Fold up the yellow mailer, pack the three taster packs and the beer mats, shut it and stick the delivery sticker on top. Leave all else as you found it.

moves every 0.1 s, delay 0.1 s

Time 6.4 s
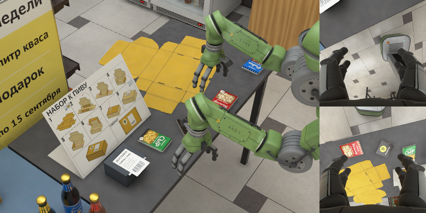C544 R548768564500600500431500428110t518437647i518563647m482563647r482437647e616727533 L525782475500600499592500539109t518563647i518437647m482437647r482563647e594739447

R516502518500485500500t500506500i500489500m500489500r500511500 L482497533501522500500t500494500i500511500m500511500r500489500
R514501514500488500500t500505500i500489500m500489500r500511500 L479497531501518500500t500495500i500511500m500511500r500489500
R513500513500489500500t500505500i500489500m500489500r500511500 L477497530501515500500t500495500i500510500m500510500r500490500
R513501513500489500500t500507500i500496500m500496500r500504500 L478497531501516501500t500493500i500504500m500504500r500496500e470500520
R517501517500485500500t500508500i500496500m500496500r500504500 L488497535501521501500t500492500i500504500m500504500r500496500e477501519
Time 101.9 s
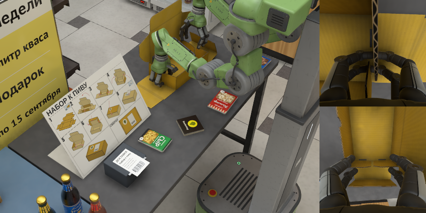C544 R538798665488598487424500565080t519452646i518548647m482548647r482452646e603766633 L500827623499600501435501424000t519510627i518497627m482486627r482500627e548762562

R522487528497500502500
R527489534
R528495535498500501500
R527501535498500501500
R526507534498500501500
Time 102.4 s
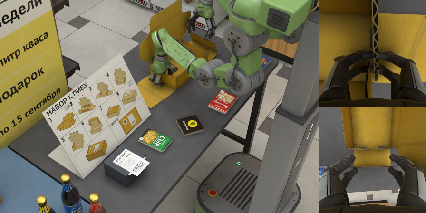C544 R551793680485597483424500565080t519452646i518548647m482548647r482452646e609759639 L500827623499600501435501424000t519510627i518497627m482486627r482500627e548762562

R522519529
R517531522499500500500
R510539514499500501500
R504543507
R499541500504500497500
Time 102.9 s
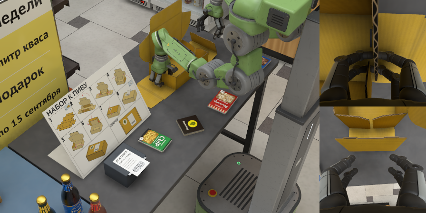C544 R561807692483596480424500565080t519452646i518548647m482548647r482452646e612768643 L500827623499600501435500424000t519510627i518497627m482486627r482500627e548763562

R495535495507500494500
R492523492506500496500
R490512490
R491503491498501502500
R492498492494501505500
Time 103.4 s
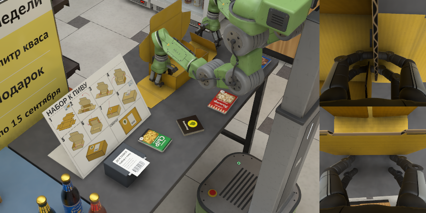C544 R558820689488598486424500565080t519452646i518548647m482548647r482452646e612773638 L500827623499600501435501424000t519510627i518497627m482486627r482500627e548762562

R493493493491500507500
R492491493490499508500
R491488491491499508500
R490486489492500506500
R488486488493500505500
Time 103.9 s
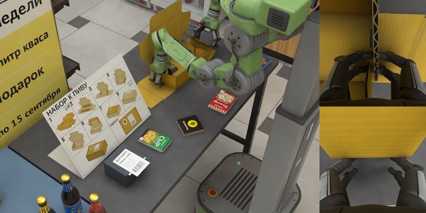C544 R554815684475592471424499565081t518452646i518548647m482548647r482452646e612772640 L500827623499600501435500424000t519510627i518497627m482486627r482500627e548763562

R487487488494499504500
R487489487496499503500
R487491487497500502500
R488494488
R490495489
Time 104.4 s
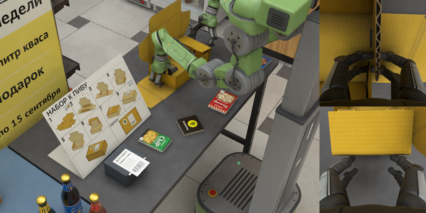C544 R548809677470588464424500565080t518452646i518548647m482548647r482452646e611771640 L500827623499600501435501424000t519510627i518497627m482486627r482500627e548762562

R492494492
R495492496
R495492497
R494492495
R493494493
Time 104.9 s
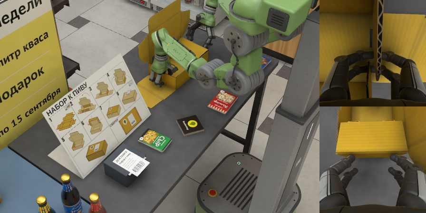C544 R545804674469588464424500565080t518452646i518548646m482548647r482452646e610770639 L500827623499600501435501424000t519510627i518497627m482486627r482500627e548762562

R491497491
R489500488500499499500 L502516498
R487503486501498499500
R486505484502498498500
R486507482503498496500t502501501
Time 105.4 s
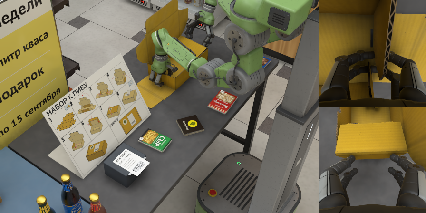C544 R543802673470589467425499566081t517452646i518549646m482548647r482452646e609770638 L500826623499600501435501424000t519512628i518499627m482487627r482501628e548762562

R488509483506498493500t502500501
R489511485509498490500i500498502
R490512485511499489500i500497502
R490513484512498488500
R491512487512498488500t503499500i500496502
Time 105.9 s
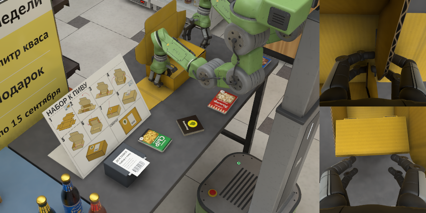C544 R541805670483597483425499566081t516453647i518550646m482548647r482452646e606770633 L499826622499600501435500424000t519512627i518498627m482487627r482502628e548763562

R492511488510498490500t504498500
R493509490505498493500i500495502
R495509491501498496500t504499500
Ri500496501
hold
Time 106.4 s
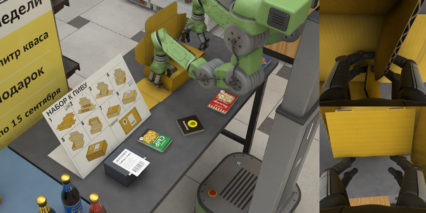C544 R541807669496600497424499565081t518452646i518549647m482548647r482452646e603769631 L499827622499600501435500424000t519512627i518498627m482487628r482502628e548762562

Rt503499501i500496500
R495507492499500499500
Rt503499501i500495500
hold
R498506496498500500500i500496500
R501505501496500502500
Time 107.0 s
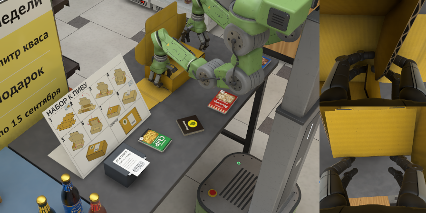C544 R541807670496600496424499565081t519452647i518548647m482548647r482452646e603769632 L499827622499600501435500424000t519512627i518498627m482487628r482502628e548763562

R503504504492500506500
R504503506489501509500
R505501508487501511500i500499500
R505500508486500511500t501500499i500502500
R504499507486500511500i500503500
